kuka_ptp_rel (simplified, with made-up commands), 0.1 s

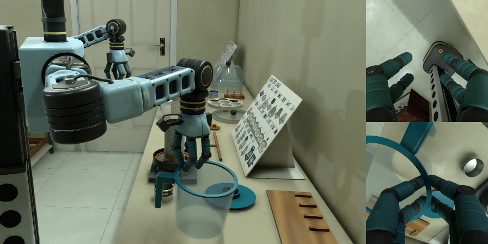R joints 81 96 -75 131 -85 94 111, 335 -362 159, 0 0 -100, -23 97 0, 0, tips 18 -6 130, 19 7 130, -19 6 130, -19 -6 130. L joints 122 106 -99 134 -80 112 -32, 289 391 216, 0 0 -100, 47 -88 0, 42, tips 18 29 131, 19 -29 131, -19 -29 131, -19 29 131. Torso joints 678. Base. Camera 46 -1102 521, 32 90 -31, 94 -33 2

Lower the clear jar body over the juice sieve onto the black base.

R: PTP_REL {A1 0.77, A2 -0.36, A3 1.07, A4 -0.33, A5 1.09, A6 1.52, A7 0.14}
L: PTP_REL {A1 -0.02, A2 -0.06, A3 -0.04, A4 -0.06, A5 -0.03, A6 -0.04, A7 -0.01}
L: GRIP(42.5)
